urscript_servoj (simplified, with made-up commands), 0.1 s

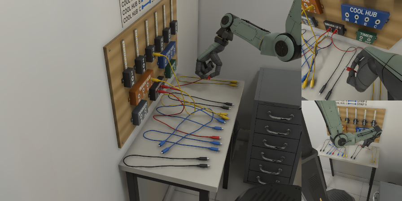R joints 21 6 89 30 -93 -32, 481 -20 89, -40 28 -87, 88 39 -28, 0, tips 23 45 128, 25 69 130, 8 54 76, -13 52 67. Torso joints 762. Base. Camera -223 1052 780, 61 -59 -53, -72 -69 -6
servoj([0.3652, 0.0962, 1.5566, 0.5274, -1.6160, -0.5533])
rq_move(255)
set_thumb([0.023, 0.045, 0.128])
set_index([0.025, 0.069, 0.130])
set_middle([0.008, 0.054, 0.076])
set_ring([-0.013, 0.052, 0.067])
set_torso([0.762])
set_base([0.000, 0.000, 0.0000])

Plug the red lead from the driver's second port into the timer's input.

servoj([0.2962, 0.0556, 1.6424, 0.4223, -1.5098, -0.2261])
set_thumb([0.025, 0.062, 0.118])
set_index([0.028, 0.051, 0.119])
